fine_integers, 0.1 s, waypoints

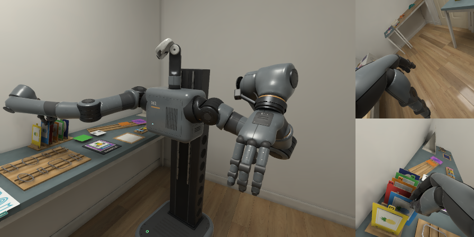R 437 -604 944, 3 -29 -96, -100 -10 -1, 0, tips 16 43 122, 24 54 124, 6 54 124, -13 40 59. L 386 467 1046, 0 0 -100, -100 0 0, 96, tips 17 13 122, 29 -106 123, 6 -107 125, -18 -107 121. Base. Camera 764 549 1257, -78 -57 -27, -60 80 3
43725,-60448,94388,21711,-19672,3291,0,1648,4297,12215,2416,5449,12428,560,5417,12417,-1328,4041,5918,38645,46727,104574,-22213,22212,15,9600,1687,1270,12194,2906,-10602,12347,560,-10695,12458,-1799,-10700,12100,0,0,0

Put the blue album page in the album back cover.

42646,-56791,96478,21690,-19687,3238,0,2245,7596,10315,2217,3453,11428,560,3534,11234,-1326,4141,5696,38601,46782,104588,-22213,22211,-4,9600,1687,1270,12194,2906,-10602,12347,560,-10694,12458,-1799,-10700,12100,-1,0,1
